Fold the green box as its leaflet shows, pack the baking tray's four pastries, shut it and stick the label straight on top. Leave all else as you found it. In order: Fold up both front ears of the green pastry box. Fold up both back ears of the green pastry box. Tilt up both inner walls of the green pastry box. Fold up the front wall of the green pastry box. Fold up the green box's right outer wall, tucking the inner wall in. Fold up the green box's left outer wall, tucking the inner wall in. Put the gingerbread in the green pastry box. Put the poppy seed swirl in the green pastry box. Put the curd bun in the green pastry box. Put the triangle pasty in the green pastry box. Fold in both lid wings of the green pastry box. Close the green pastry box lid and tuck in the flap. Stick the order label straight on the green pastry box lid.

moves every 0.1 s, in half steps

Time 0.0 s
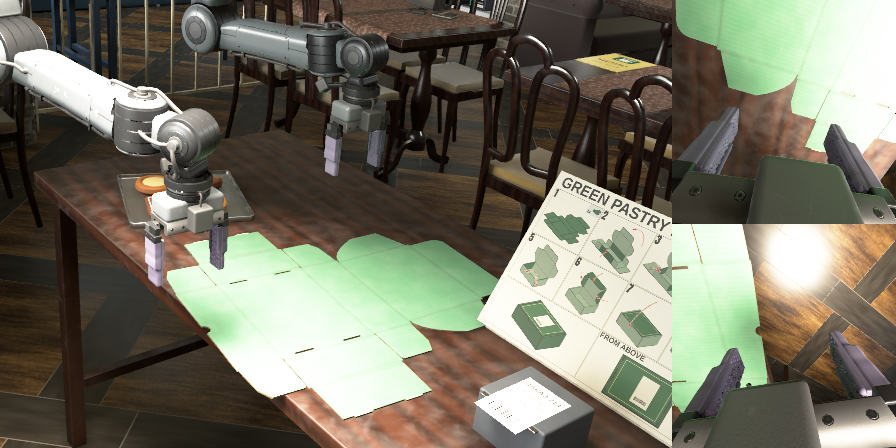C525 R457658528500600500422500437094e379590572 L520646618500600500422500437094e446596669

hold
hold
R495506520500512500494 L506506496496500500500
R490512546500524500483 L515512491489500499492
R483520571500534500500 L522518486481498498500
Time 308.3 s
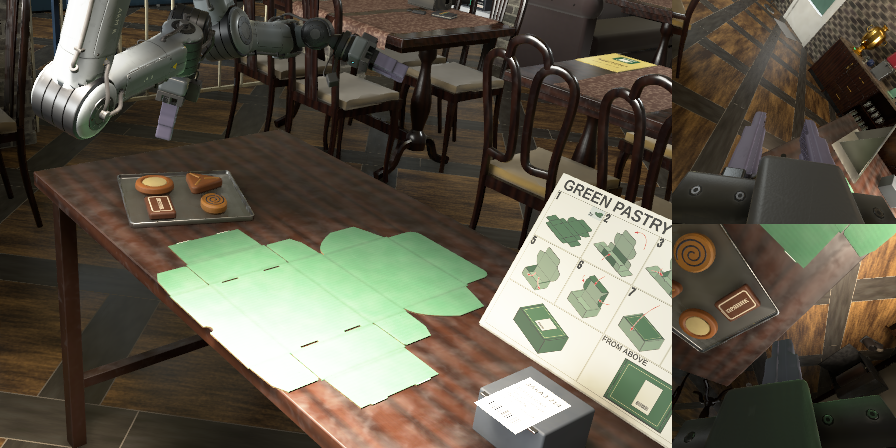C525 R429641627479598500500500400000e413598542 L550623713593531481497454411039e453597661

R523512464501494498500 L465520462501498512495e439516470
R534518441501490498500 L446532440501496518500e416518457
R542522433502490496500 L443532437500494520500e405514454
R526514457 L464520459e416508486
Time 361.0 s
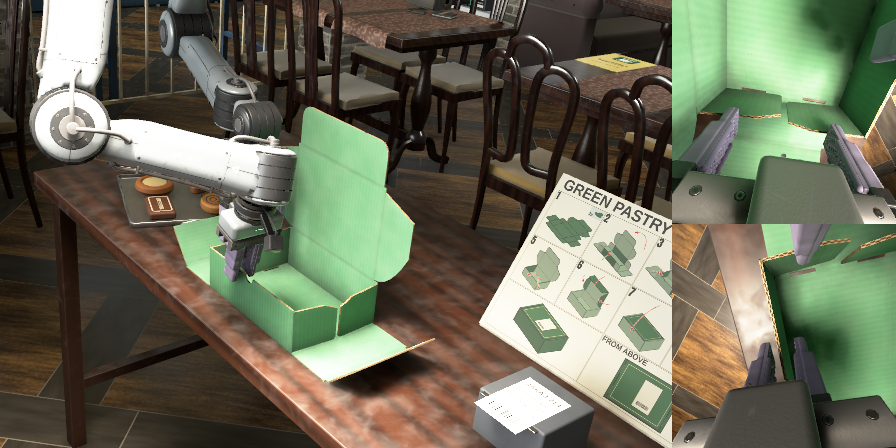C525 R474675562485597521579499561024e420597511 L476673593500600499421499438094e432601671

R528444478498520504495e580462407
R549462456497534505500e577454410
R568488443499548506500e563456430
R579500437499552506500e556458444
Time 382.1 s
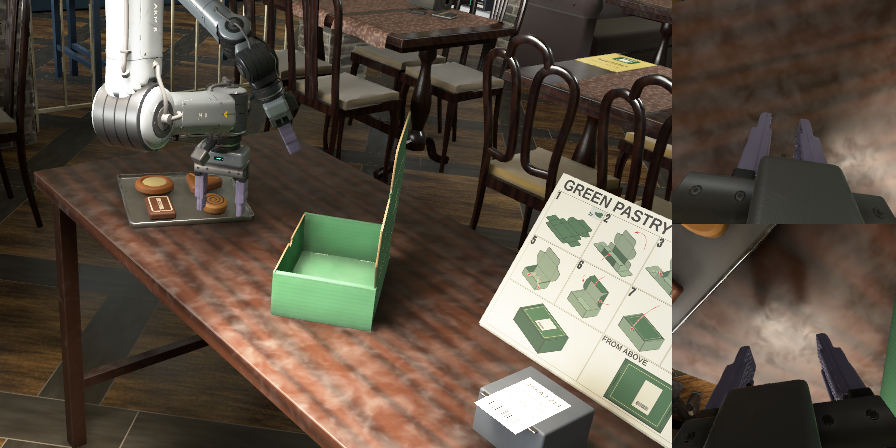C525 R457674622500600500599500486068e437600538 L487666697543589511525500403028e398574736

B481517577
B481518577
B482517575
B483516572
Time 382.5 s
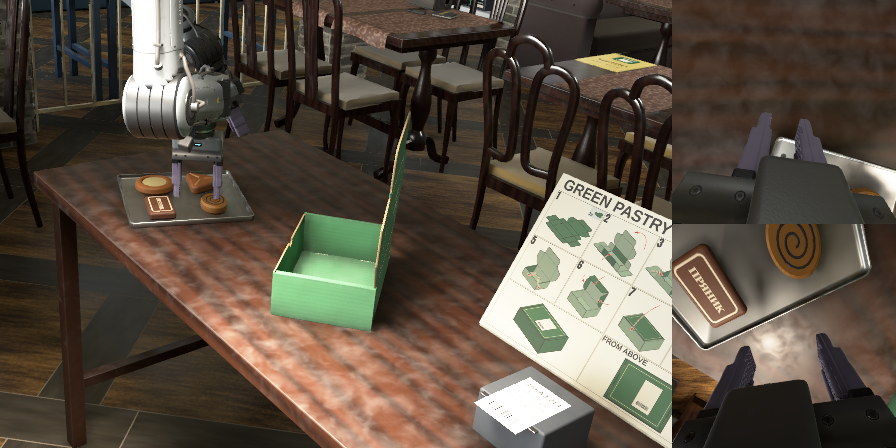C525 R443674638500600500600500510068e443600551 L454666718539590521547500412028e358574735

B484516567
B485515562
B486513555
B489511546
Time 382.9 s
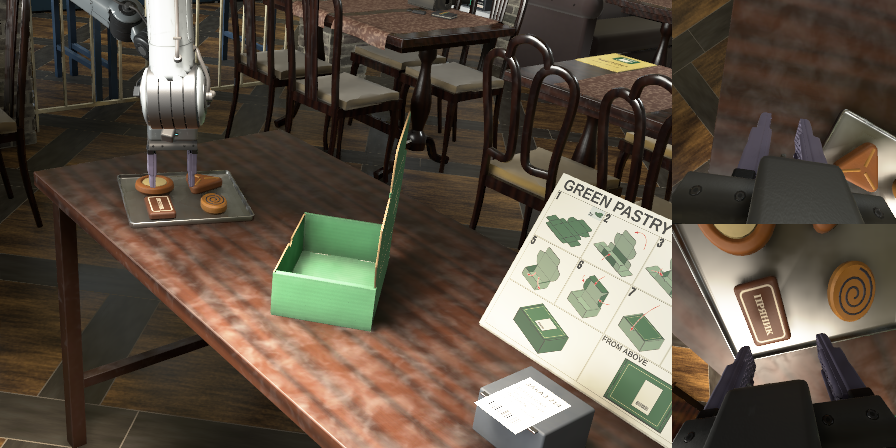C525 R428674648500600500596500529068e446600563 L424666728535589528563500423028e327574726

B491508537
B494506528
B496504518
hold
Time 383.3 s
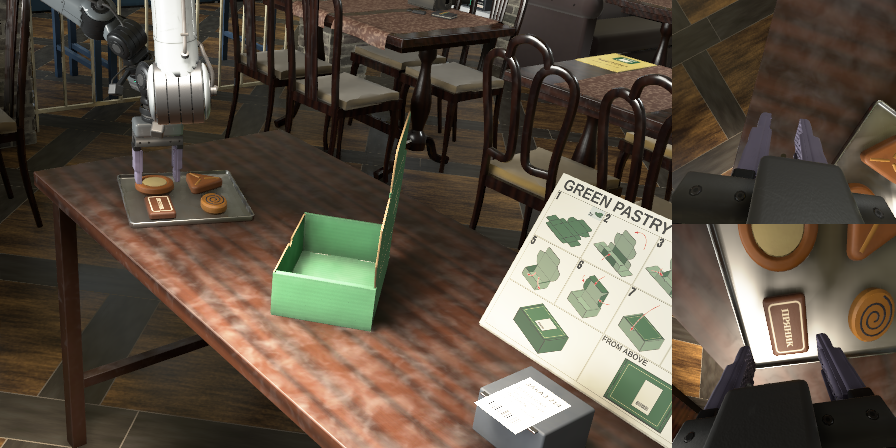C525 R421674652500600500593500537068e447600569 L410666731532589531570500429028e313574720

hold
hold
hold
hold
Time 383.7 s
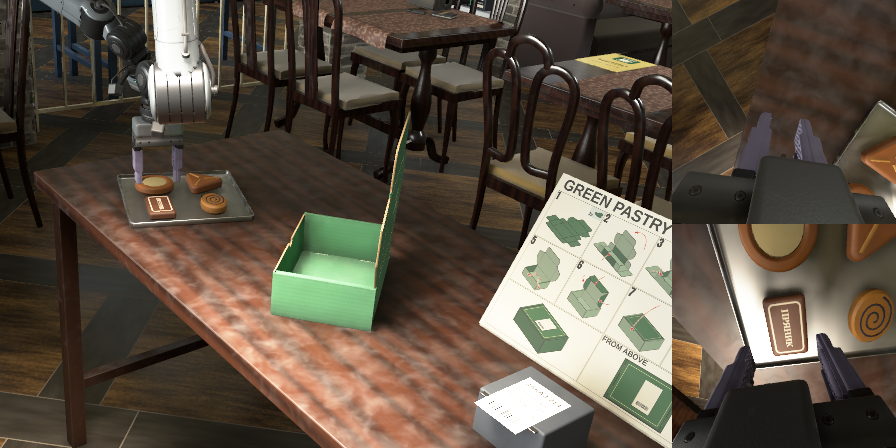C525 R422674652500600500593500537068e447600569 L410666731532589531570500429028e313574720

hold
hold
R502516501500502500500
R503534503500506500500
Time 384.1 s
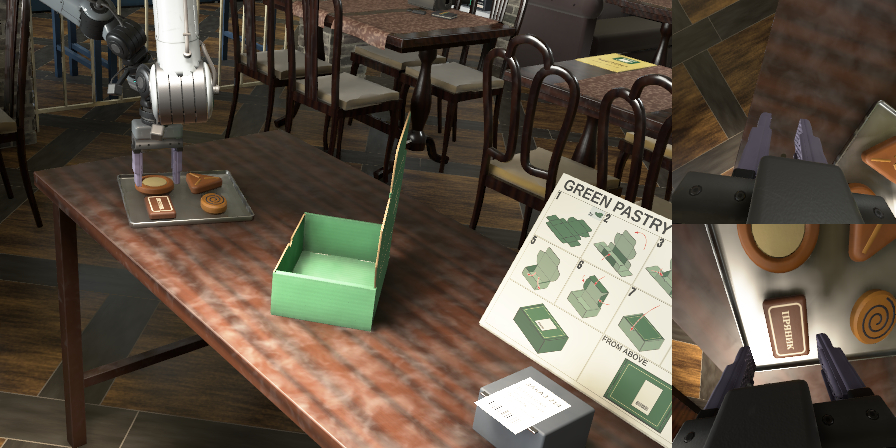C525 R422677652500600500593500536068e447600569 L410666731532589531570500429028e313574720

R505546504500506500500
R503550503500504500500
R502548501
R500540500500502500500
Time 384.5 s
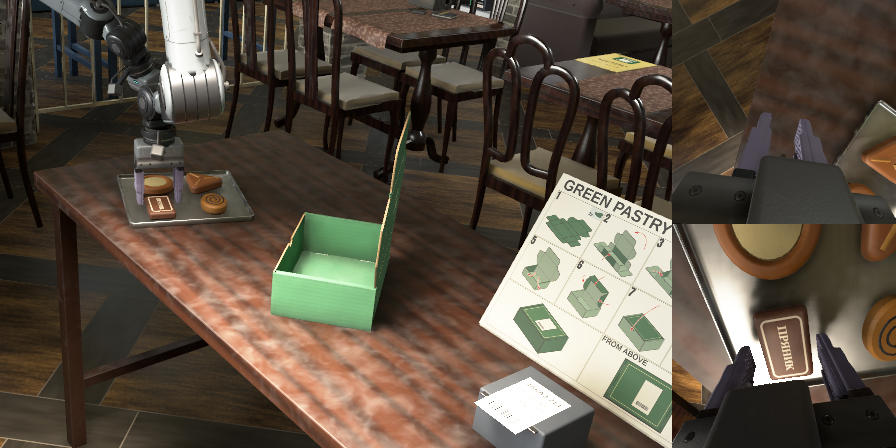C525 R422687652500600500594500533068e451600574 L410666731532589531570500429028e313574720

R500530500
R500522500
hold
R500502500
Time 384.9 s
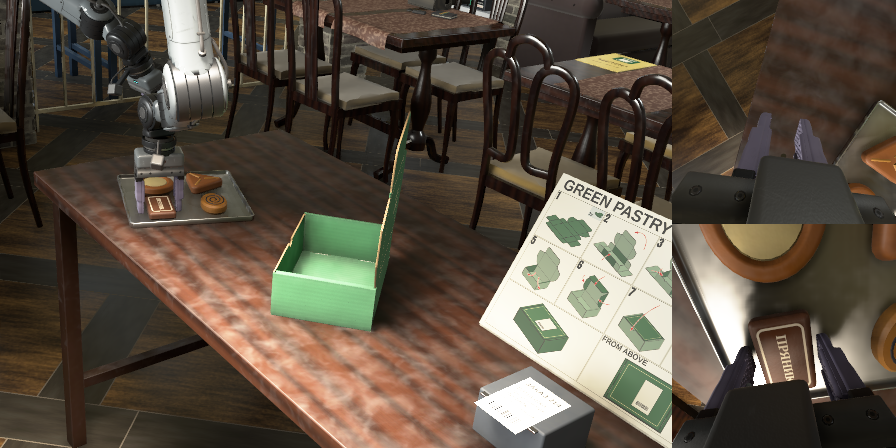C525 R422691652500600500594500533068e452600576 L410666731532589531570500429028e313574720

hold
R500500500500500500497
R500500500500500500496
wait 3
R500500500500500500497
